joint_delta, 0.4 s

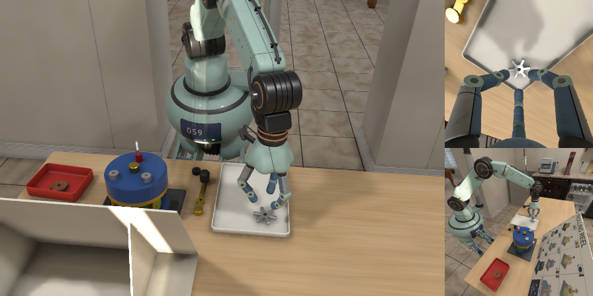R joints -29 36 71 -6 64 -77, 515 283 67, 0 -1 -100, -31 95 -1, 38, tips 0 -27 146, 23 13 146, -24 13 146. Torso joints 158. Base. Camera 1197 334 661, -80 -18 -57, -22 98 0

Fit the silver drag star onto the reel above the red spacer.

R500506503499491424501t500500500i500500500m500500500
